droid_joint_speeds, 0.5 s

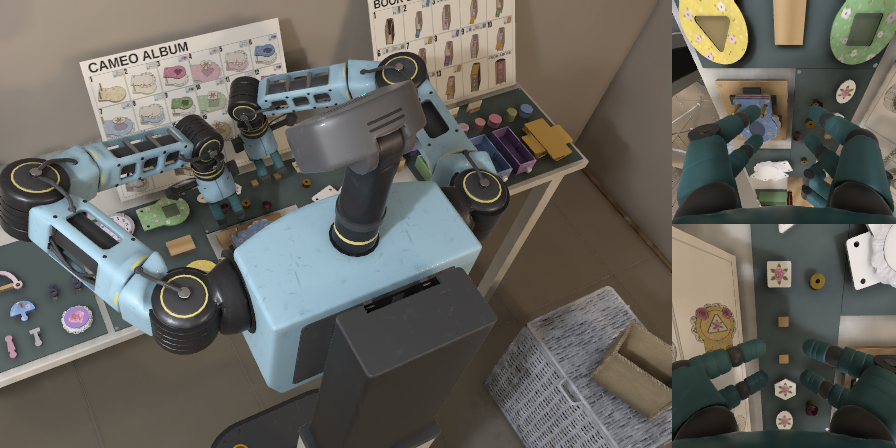R joints 93 13 -114 75 -87 80 61, 513 -90 52, 0 -22 -97, -100 0 0, 31, tips 19 -23 109, 19 24 109, -19 23 109, -19 -23 109. L joints 96 34 -108 111 -87 62 74, 412 45 93, -1 -21 -98, 100 0 0, 48, tips 19 32 131, 19 -32 131, -19 -32 131, -19 32 131. Torso joints 691. Base. Camera -371 351 1204, 48 -36 -80, -46 -88 12

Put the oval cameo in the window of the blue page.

[-0.18, -0.58, 0.06, -0.63, 0.03, 0.07, -0.02, 0.73, 0.000, 0.000, 0.000, 0.000, 0.000, 0.000, 0.000, 0.000, 0.000, 0.000, 0.000, 0.000, -0.08, 0.19, 0.05, -0.47, 0.18, 0.10, -0.69, 0.57, 0.000, 0.000, 0.000, 0.000, 0.000, 0.000, 0.000, 0.000, 0.000, 0.000, 0.000, 0.000, 0.000, 0.000, 0.000, 0.000]
